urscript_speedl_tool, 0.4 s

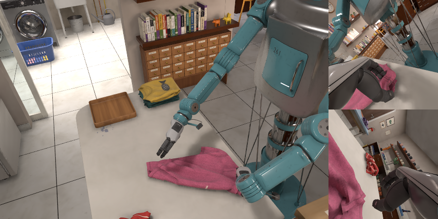R -59 787 734, -55 81 -20, -24 -39 -89, 44, tips 15 17 124, 21 76 125, 4 76 125. L 244 863 602, 2 99 15, -8 15 -99, 47, tips 15 -16 124, 21 -78 125, 4 -78 125. Base. Camera 899, -4 61 79, 100 7 0

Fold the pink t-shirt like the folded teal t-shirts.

speedl(in_tool([-0.001, 0.001, -0.002, 0.00, 0.00, 0.00]), a=5) # right
rq_move(137) # right
set_thumb([0.000, 0.000, 0.000]) # right
set_index([0.000, 0.000, 0.000]) # right
set_middle([0.000, 0.000, 0.000]) # right
speedl(in_tool([0.002, 0.000, -0.005, 0.00, 0.00, 0.00]), a=5) # left
rq_move(131) # left
set_thumb([0.000, 0.000, 0.000]) # left
set_index([0.000, 0.000, 0.000]) # left
set_middle([0.000, 0.000, 0.000]) # left
set_base([0.000, 0.000, 0.000])
